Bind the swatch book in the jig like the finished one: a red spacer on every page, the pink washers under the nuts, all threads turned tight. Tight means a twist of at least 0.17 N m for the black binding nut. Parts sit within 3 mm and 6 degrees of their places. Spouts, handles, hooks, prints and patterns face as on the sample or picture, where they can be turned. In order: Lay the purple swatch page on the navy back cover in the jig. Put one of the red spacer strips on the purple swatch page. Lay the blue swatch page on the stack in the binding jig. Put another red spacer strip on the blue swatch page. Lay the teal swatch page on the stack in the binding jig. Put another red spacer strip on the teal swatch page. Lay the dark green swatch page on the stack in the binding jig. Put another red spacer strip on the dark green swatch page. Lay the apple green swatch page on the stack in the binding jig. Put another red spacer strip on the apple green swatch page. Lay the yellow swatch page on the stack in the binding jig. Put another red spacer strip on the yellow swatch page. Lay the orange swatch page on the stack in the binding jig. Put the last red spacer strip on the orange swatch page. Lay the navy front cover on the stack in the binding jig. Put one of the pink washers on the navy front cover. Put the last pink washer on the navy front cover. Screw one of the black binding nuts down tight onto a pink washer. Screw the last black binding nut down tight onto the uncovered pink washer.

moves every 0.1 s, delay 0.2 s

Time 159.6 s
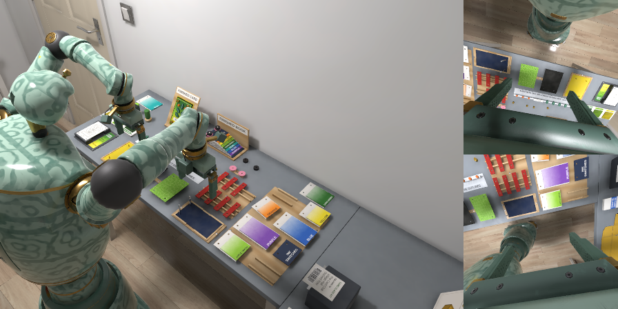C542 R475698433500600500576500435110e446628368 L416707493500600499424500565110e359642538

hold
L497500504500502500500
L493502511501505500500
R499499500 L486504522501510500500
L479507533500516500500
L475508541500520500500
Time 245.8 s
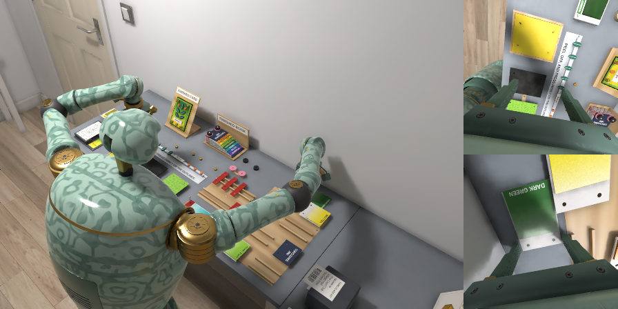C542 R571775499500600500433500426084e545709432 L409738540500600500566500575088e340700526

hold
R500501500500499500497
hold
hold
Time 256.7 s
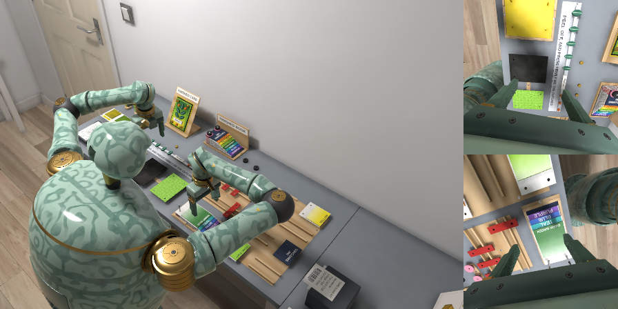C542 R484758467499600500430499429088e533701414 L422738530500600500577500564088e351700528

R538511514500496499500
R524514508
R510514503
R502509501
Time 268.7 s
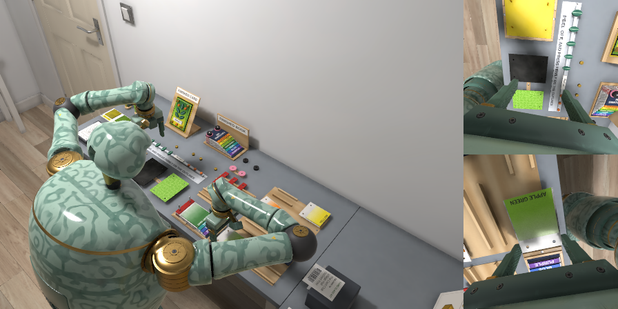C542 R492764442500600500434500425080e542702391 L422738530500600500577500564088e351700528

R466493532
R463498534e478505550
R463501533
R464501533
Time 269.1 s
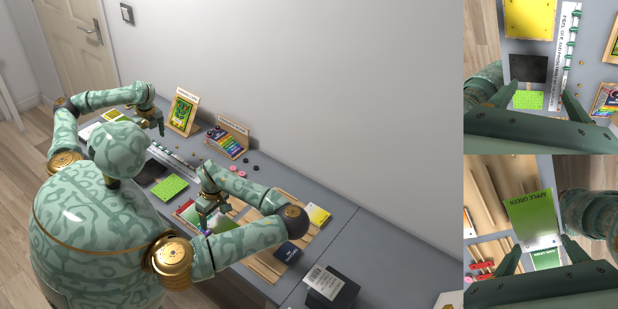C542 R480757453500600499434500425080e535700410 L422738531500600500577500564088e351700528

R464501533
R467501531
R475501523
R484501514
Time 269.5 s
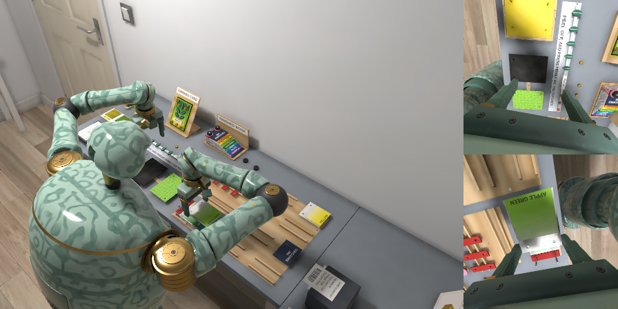C542 R463757469500600499434499425080e522701428 L422738530500600500577500564088e351700528

R492501507
R498500502501499500500
hold
hold
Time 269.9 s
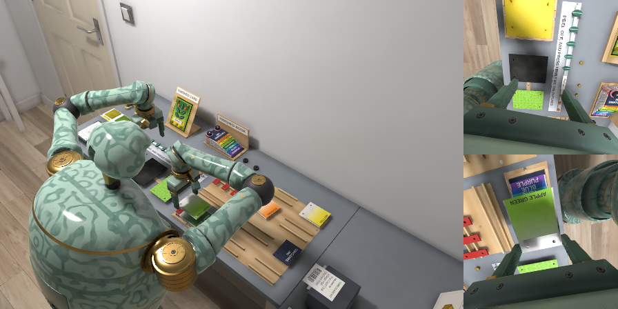C542 R459758473500600500434500425080e518701431 L422738530500600500577500564088e351700528

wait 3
R499500500
R498501501500501500500
R496501502
R496501503
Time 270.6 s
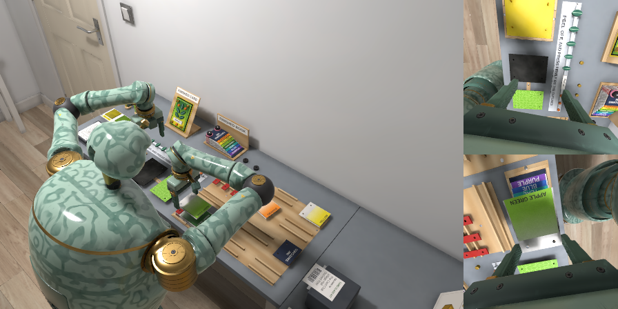C542 R459758473500600500434500424080e518701432 L422738530500600500577500564088e351700528

R496501503
R496502502
R498503501
R499504500
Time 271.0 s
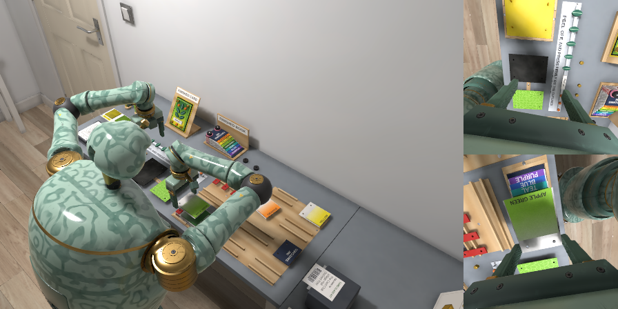C542 R457759474500600500434500425080e516702433 L422738530500600500577500564088e351700528

R500505499
R500505499
R500504499
R500504500
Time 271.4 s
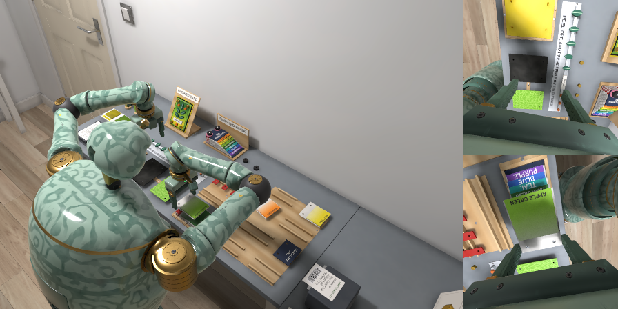C542 R457761474500600500434500425080e516703433 L422738530500600500577500564088e351700528

R500505500
R499505499
R499504499
R500503500
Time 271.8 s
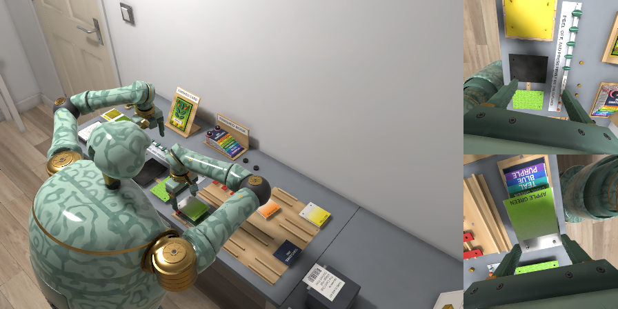C542 R457763474500600500434500425080e516705433 L422738530500600500577500564088e351700528

R500502500
R500499500
hold
hold
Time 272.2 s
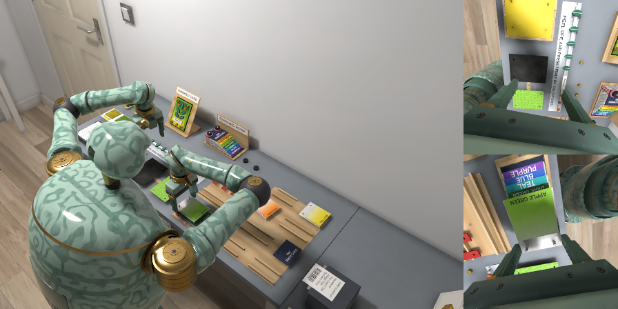C542 R457764474500600500434500425080e516705433 L422738530500600500577500564088e351700528

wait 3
R500500499
R501500499
hold
R500500501
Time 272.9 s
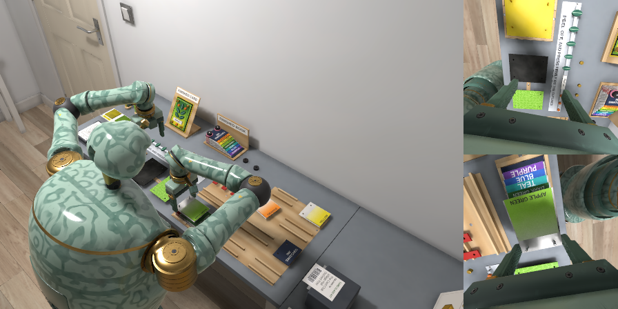C542 R457764474500600500434500425080e516705433 L422738530500600500577500564088e351700528

R499500500
R499500498
R499500498
R500501499
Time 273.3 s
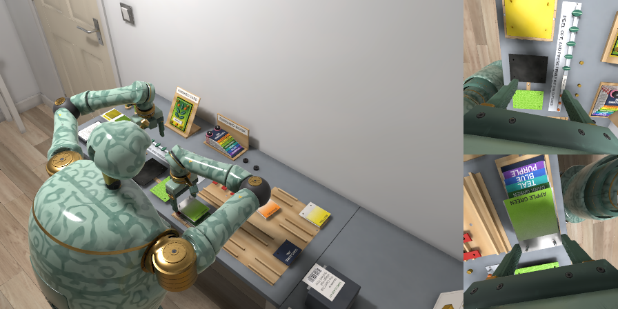C542 R457764474500600500434500425080e516705433 L422738530500600500577500564088e351700528

R500502500
hold
hold
hold
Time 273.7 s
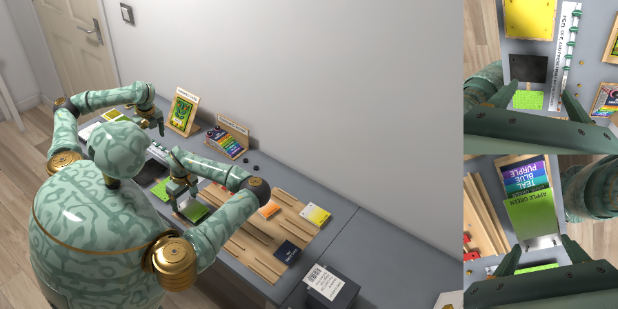C542 R457765474500600500434500425080e516705433 L422738530500600500577500564088e351700528

R500503500
R500507500
R500509499
R499508499500500500510
R499504500500500500508
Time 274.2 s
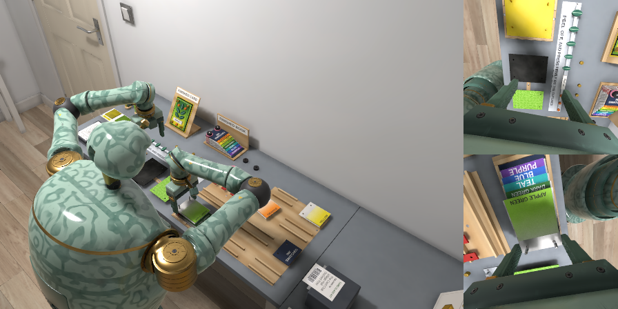C542 R457768474500600500434500425080e516707433 L422738530500600500577500564088e351700528

hold
hold
hold
hold
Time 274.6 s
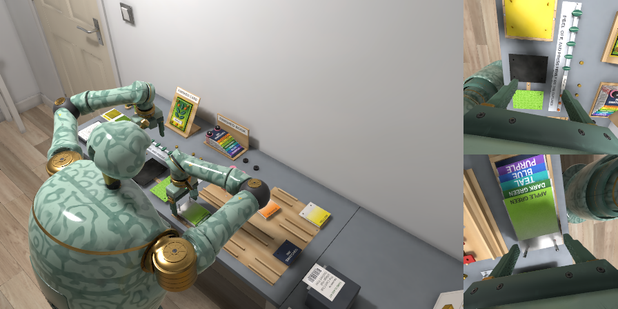C542 R457768474500600500434500425088e516708433 L422738530500600500577500564088e351700528

R500491499
R501482501
R504473509
R509471520
R514481534
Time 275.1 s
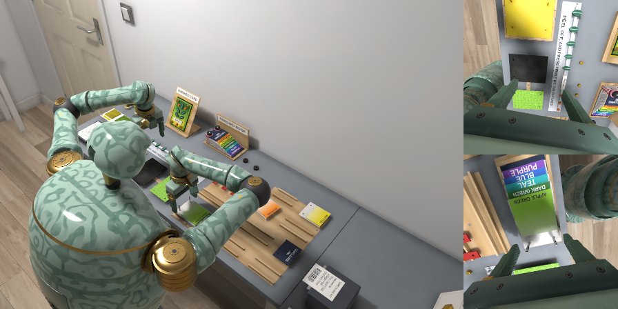C542 R457762476500600500434500425088e516703433 L422738530500600500577500564088e351700528

R519494544500499500500
R525500548500498500500
R530502546
R536504541500499500500
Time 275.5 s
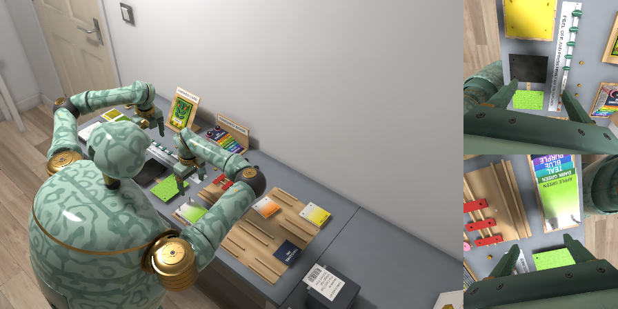C542 R467757496500600499435499424088e511698437 L422738530500600500577500564088e351700528

R540505537501499500500
R542508533501498500500
R539512528
R525516518
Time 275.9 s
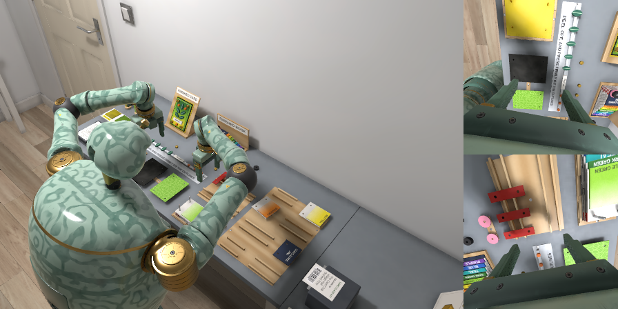C542 R482759510499600499436499423088e505699441 L422738530500600500577500564088e351700528

R511517508
R503511502
hold
hold
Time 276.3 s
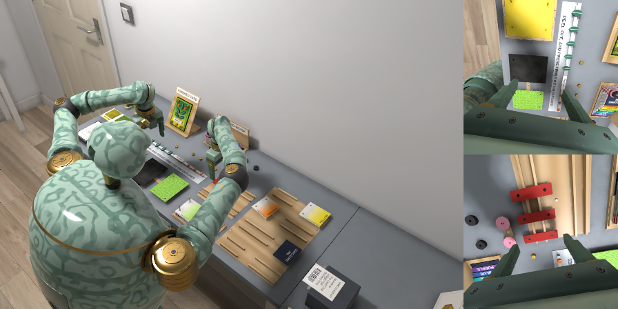C542 R489765515499600500437499422088e501703443 L422738530500600500577500564088e351700528

R500500499
hold
hold
hold
R500504500500501500500
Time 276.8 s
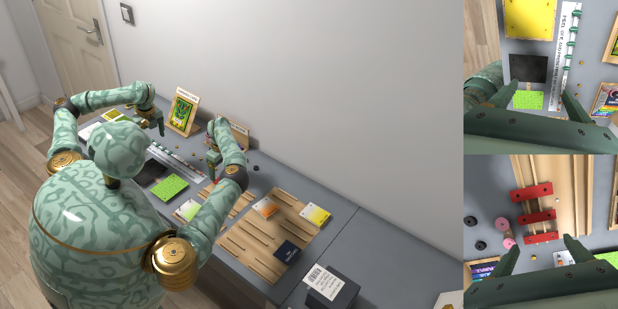C542 R489765515500600500437500423088e501703443 L422738530500600500577500564088e351700528

R500509499500502500500
R499513499500503499500
R499514499
R499511500500501500500
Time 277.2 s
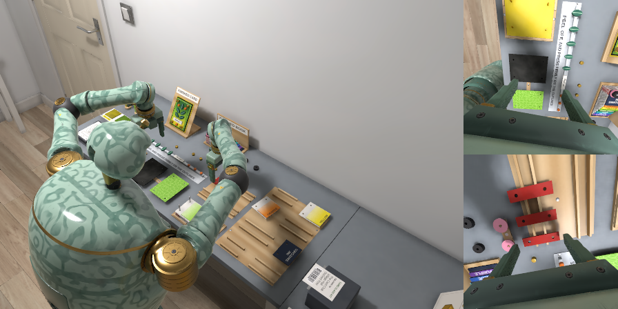C542 R489769515500600500435500424088e501705443 L422738530500600500577500564088e351700528

R500508500
R500504499
hold
hold
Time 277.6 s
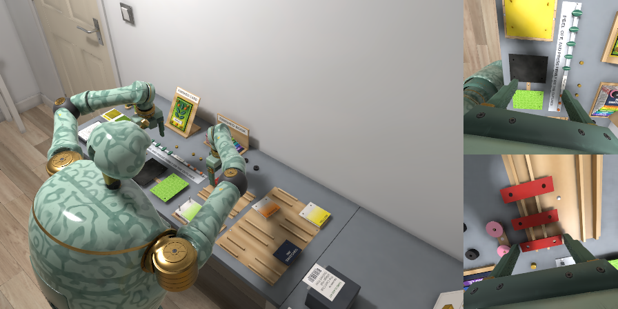C542 R489773515500600500434500425088e500708444 L422738530500600500577500564088e351700528

R499499500500500500488
hold
hold
R500500499
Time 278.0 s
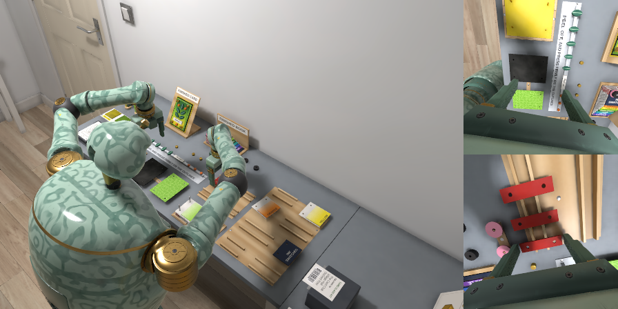C542 R489773515500600500434500425080e500708444 L422738530500600500577500564088e351700528

hold
R500500499500500500495
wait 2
R500492499
R500481499e504493498
R498467497
R494460491
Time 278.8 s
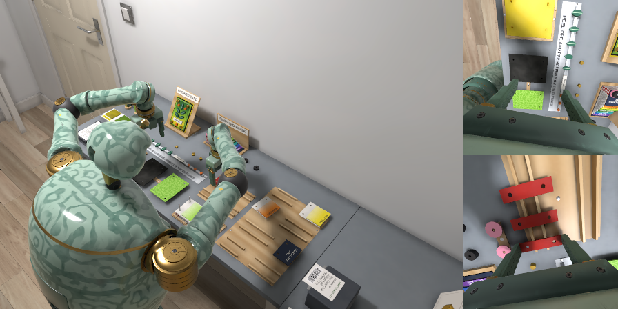C542 R489769514500600500434500425080e501706443 L422738530500600500577500564088e351700528

R484469477
R475485463500500500500
R470496457
R468500455
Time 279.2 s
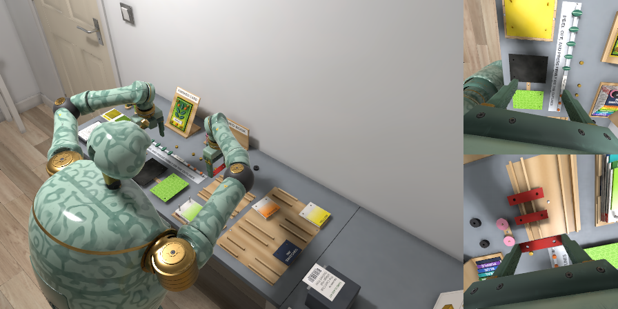C542 R483757506501600501434501425080e510698438 L422738530500600500577500564088e351700528

R468501455
R469501456
R469501457e508507493
R470502459
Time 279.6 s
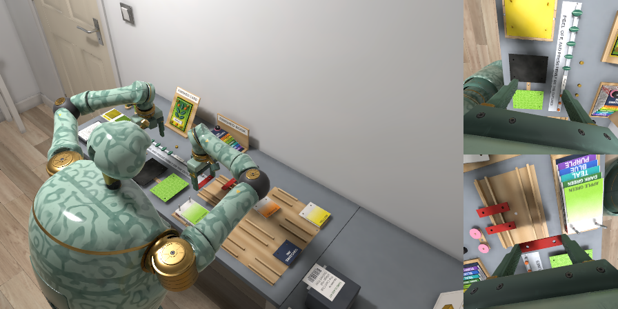C542 R469757487500600501434501425080e517698432 L422738530500600500577500564088e351700528

R477501468
R485501479
R492501489
hold
